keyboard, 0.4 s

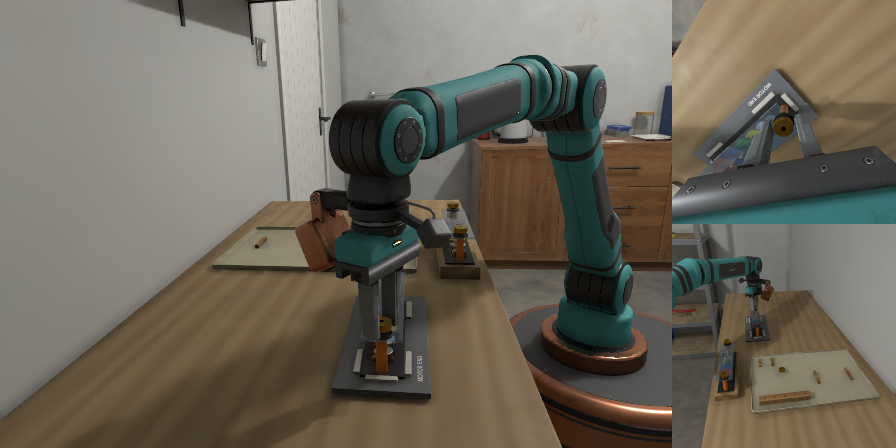R 43 276 518, 0 100 0, -63 1 -78, 32. Camera 1160, -1 27 96, 100 5 0

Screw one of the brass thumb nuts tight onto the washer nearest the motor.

> d1 w1 q48
